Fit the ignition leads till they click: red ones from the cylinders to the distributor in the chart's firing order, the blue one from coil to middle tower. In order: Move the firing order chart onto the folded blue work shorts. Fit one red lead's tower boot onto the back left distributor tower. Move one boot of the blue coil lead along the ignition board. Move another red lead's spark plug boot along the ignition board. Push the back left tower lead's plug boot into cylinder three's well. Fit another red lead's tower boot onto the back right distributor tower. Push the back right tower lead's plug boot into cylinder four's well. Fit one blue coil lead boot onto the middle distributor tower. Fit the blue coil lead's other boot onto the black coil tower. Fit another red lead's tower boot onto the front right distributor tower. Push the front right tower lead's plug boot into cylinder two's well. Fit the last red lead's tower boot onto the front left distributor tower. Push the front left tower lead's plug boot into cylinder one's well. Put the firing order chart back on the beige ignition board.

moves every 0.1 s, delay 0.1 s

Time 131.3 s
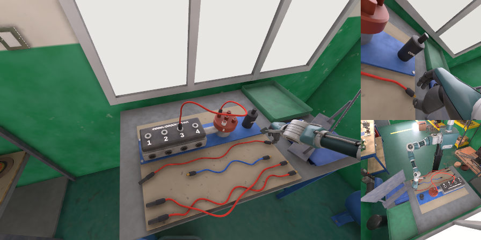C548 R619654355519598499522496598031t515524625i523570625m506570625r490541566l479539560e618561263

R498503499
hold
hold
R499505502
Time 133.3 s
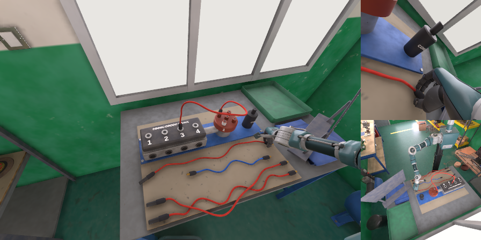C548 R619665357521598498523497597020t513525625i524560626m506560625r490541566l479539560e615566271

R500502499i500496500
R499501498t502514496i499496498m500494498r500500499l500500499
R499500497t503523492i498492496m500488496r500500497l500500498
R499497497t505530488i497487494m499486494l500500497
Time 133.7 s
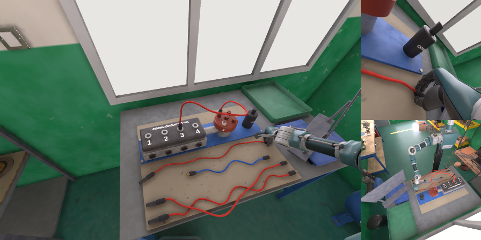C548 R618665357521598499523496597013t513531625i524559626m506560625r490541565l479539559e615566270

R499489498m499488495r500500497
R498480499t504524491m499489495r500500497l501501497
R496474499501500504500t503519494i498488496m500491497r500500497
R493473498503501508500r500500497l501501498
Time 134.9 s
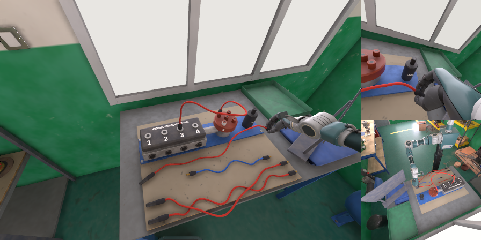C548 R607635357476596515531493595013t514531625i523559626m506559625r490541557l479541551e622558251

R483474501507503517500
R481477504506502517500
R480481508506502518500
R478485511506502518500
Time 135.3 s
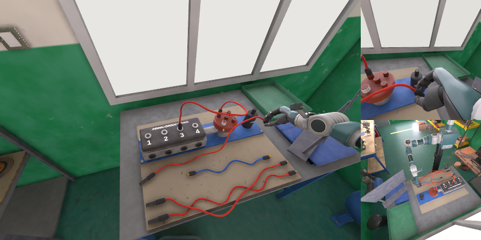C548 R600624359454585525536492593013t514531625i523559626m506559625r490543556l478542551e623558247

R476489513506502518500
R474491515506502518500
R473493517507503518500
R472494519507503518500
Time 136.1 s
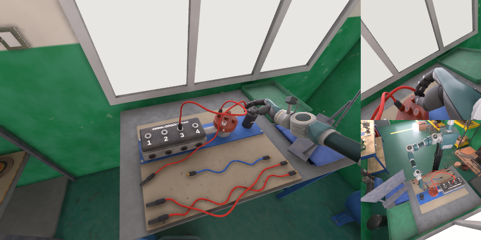C548 R579618375422547541545496589013t513531625i523559626m506559625r490543556l478542551e620570255

R476502519506503517500e480554508
R480505516506503515500t504523492i498488495m500490495
R486510510504502511500t504525491i498487495m500488495
R490511506503501506500t505528489i498485494m500487493
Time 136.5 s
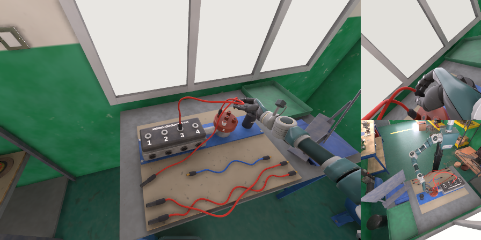C548 R569619383415525547548500588012t513531625i523558625m506559625r490543556l478542551e613590259

R494513503501501503500i498486494e485525502
R497514501e487521500
R498509500
R499503499
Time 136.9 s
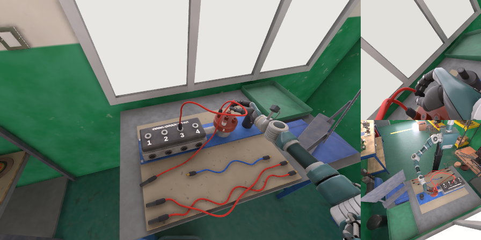C548 R568625384415521548549501587012t512531625i524557625m507559625r490543556l478542551e606601259

hold
hold
hold
hold
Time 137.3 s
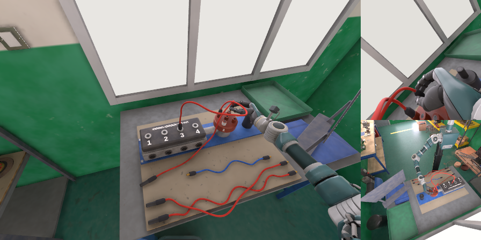C548 R568625384415521548549501587012t512531625i524557625m507559625r490543556l478542551e606602259

R498498499
R498498500
Rt507528490i497487495
hold
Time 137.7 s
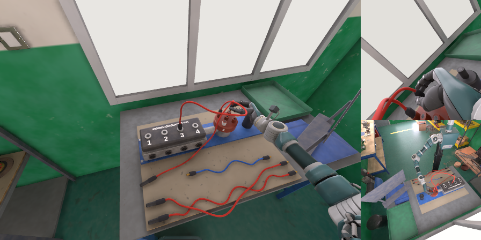C548 R568625385415521548549501587012t512531625i524557625m507559625r490543556l478542551e606602260

hold
hold
hold
hold
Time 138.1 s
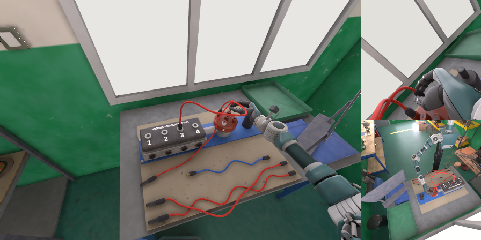C548 R568625385415521548549501587012t513531625i524558625m507559625r490543556l478542551e606602260

hold
hold
R498500499
R497501500
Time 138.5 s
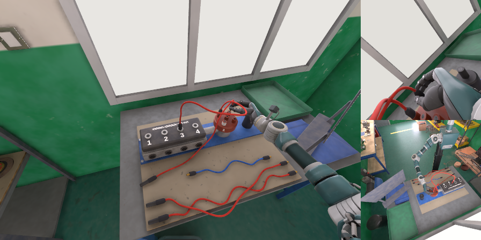C548 R568625385415521548549501587012t513531625i524558625m507559625r490543556l478542551e606602260

hold
R498501500e495507500
R499503499
R499505499
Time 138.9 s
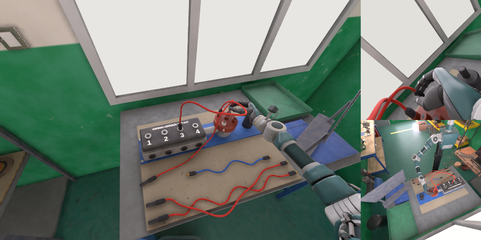C548 R567626385415521548549501587012t514531625i525558625m507559625r490543556l478542551e605603260

R499504500499500500500
R499503500497500500500
R499501500496500499500t507528489e503493504
R499501499496500499500
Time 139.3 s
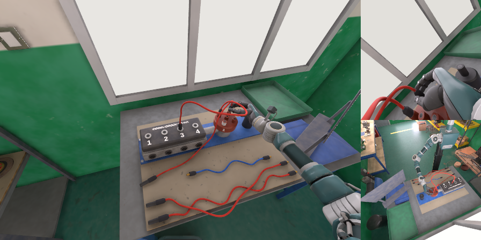C548 R567628385415522547549503587012t514531625i525558625m507559625r490543556l478542551e604603260

hold
hold
hold
R498503498t506530487i496485493m499486493
R497507498t506531487i496484493m498485493
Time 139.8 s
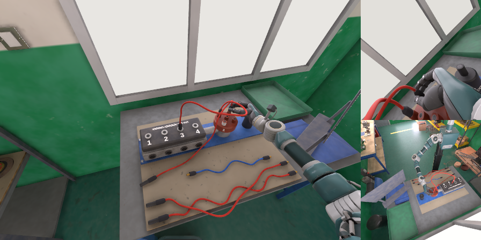C548 R567628385415524547549505587012t514531625i525558625m507559625r490543556l478542551e605601261

R497510497
R497511497i496483493
R497513497
R496515497
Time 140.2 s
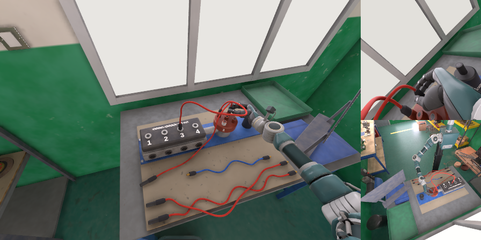C548 R567630386415523547549504587012t514532625i524558625m504559625r490543556l478542551e604604261

R496513497
hold
Rt504532486i497484493m501486493
hold
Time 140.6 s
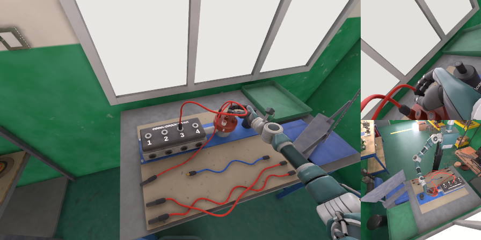C548 R567631386415522547549504587012t515532625i524559626m504559625r490543556l478542551e602606262

R497510497
R497506498
R498502498
R498498498
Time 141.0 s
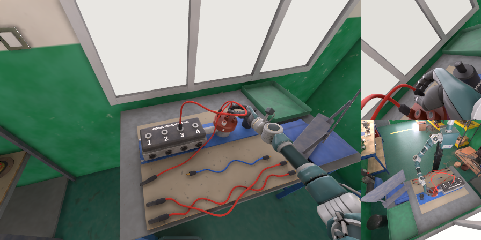C548 R567631386415523547549504587012t516532625i524560626m506560625r490543556l478542551e603605262

R498496499
R498498499
R498500498
R498501498
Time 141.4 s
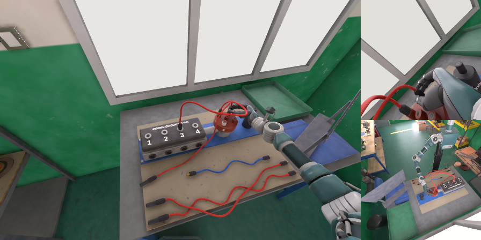C548 R567631385415524547549505587012t514532624i524559625m506560625r490543556l478542551e604603261

hold
hold
Rt503517495i499492498m500492497
Rt499500500i500499500m500499500
R499500499t500499500i500501500m500501500
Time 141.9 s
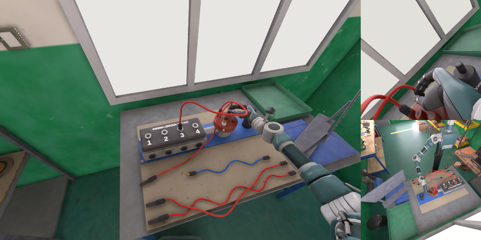C548 R567631385415524547549505587012t514532625i524559625m506560625r490543556l478542551e604604261

Rt500499500i499502500m500501500
Rt500499499i499502499m500502499
Rt500498500i500503500m500503500
Rt500492499i500508500m500509500r500499504l500499503
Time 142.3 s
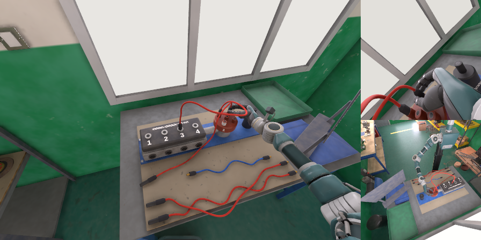C548 R567631385415524546549505587017t514529625i523562626m506562625r490543556l478542551e604604261

Rt500494500
Rt501496500m500504501r500497504l501498506
Rm500501500r500499505l500499503
Rt501500500r500499505
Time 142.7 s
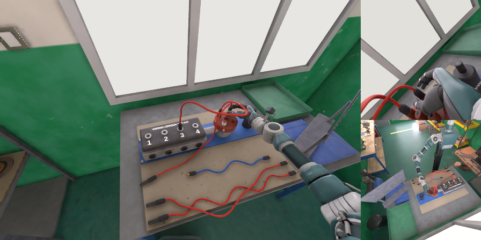C548 R567631385415524546549505587032t514523624i523569626m506570625r490541560l478540554e604604261

R499498498t500501500r500500504l500500502
R501496497
R505494495
R509491494r500500501l501500502
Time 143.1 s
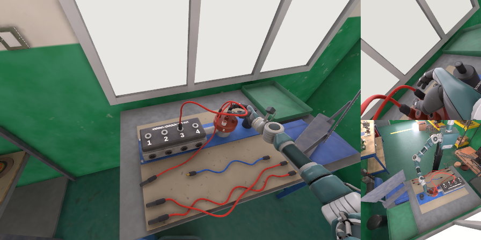C548 R567631385415524547549505587031t515523624i523570626m506570625r490540565l478539557e604603261

R511488492
R514483490
R518478489
R521476485500499499500
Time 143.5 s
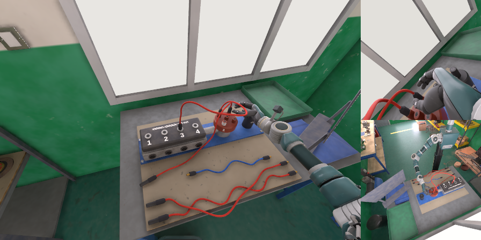C548 R572626382415524547549505587031t515524624i523570626m506570625r490540566l479539559e608600257

R522481478500497496500
R521490470500494493500
R519501463501490488500
R513510459501488486500
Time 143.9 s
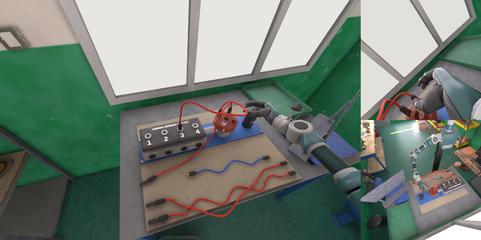C548 R582619374414528543546503589031t515524624i523570626m506570625r490540566l479539559e614592249

R503515458501488485500
R491517459501488485500e505495475
R481519459501488484500e504495477
R475520461501488484500
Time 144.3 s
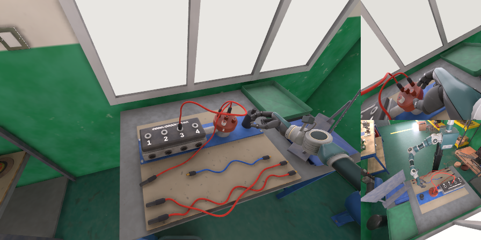C548 R584625356416546530530493595031t515524624i523570626m506570625r490540566l479539559e618588238

R472519462501488485500
R469518465500488485500
R467515468500488485500
R463513472501488485500
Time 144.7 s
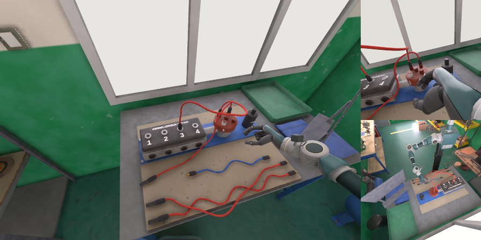C548 R573634340425564517511488599031t515524624i523570626m506570625r490540566l479539559e620583232

R459511475501488485500
R459508480501489486500
R463504487501490488500
R466502490500492490500
